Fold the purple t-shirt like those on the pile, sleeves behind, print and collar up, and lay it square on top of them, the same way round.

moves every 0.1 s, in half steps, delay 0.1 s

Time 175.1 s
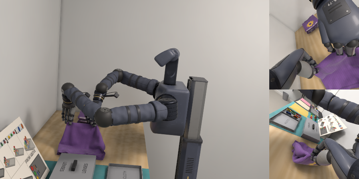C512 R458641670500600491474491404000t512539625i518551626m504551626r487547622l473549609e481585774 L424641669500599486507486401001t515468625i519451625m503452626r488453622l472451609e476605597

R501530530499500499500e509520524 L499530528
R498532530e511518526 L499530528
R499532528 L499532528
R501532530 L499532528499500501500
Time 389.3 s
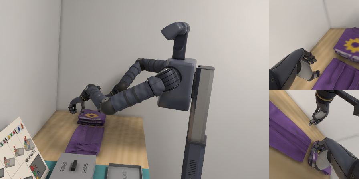C512 R463644747500597524400498505030t515524624i521569625m504570625r487570622l473573610e518566803 L423644730499598518589508456031t515477625i521430626m504431626r488429622l472427609e476604636

R520500495e501498501 L520498495 B510500500
R516498496e500496500 L516500496 B507500500
R510498496e499498499 L509500497 B504500500
Re499500499 L506500497
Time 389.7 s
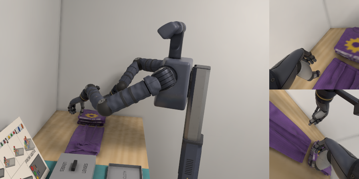C512 R463644747500597524400498505030t515524624i521569625m504570625r487570622l473573610e515565804 L422644730500598518589508456031t515477625i521430626m504431626r488429622l472427609e474604635

L502498496 B501500499
R500500497 L502498496 B501500497
R502500496 L502498496 B501500495
R500500494 L500500494500498500500 B501500493
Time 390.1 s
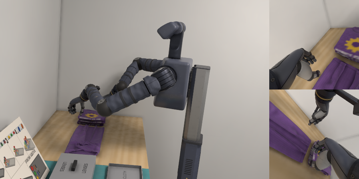C512 R463644747500597524400498505030t515524624i521569625m504570625r487570622l473573610e515565804 L422644730500598518589508455031t515477625i521430626m504431626r488429622l472427609e473605635

R502500493500498500500 L502500490 B502500491
R502500490 L502500487500498500500 B502500490
R499500487500496500500 L500500483500496500500 B502500489
R498500483 L501500477 B503500488
